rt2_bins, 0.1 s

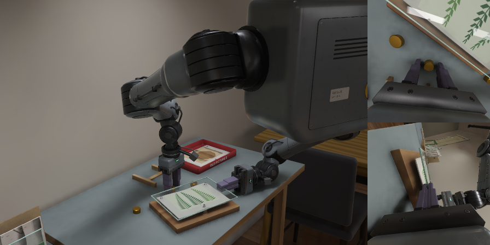R 400 -16 51, -8 100 -2, 0 2 100, 2. L 540 106 20, 0 0 -100, -47 88 0, 42. Base. Camera -593 636 682, 84 -43 -32, -46 -89 -1

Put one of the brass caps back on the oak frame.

0 128 128 127 126 128 129 254 128 128 126 128 128 128 142 128 128 128
